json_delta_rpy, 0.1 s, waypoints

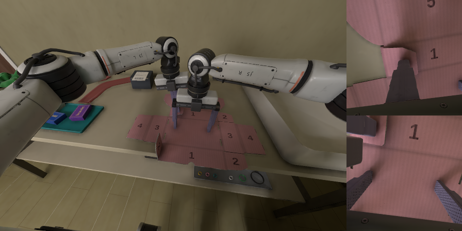R 491 -15 15, 0 0 -100, 1 -100 0, 127. L 578 56 31, 0 -17 -99, 1 -99 17, 0. Base. Head 9 43. Camera 151 13 389, 72 11 -68, 15 -99 0

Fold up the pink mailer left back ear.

{"right": {"position": {"x": 8.5, "y": -30.8, "z": 23.7}, "rotation": {"roll": -0.6, "pitch": 0.1, "yaw": -0.2}, "grip": 0.67}, "left": {"position": {"x": 0.5, "y": -5.2, "z": -13.2}, "rotation": {"roll": -0.1, "pitch": -0.1, "yaw": 0.0}}, "head": {"pan": -0.8, "tilt": 0.1}}
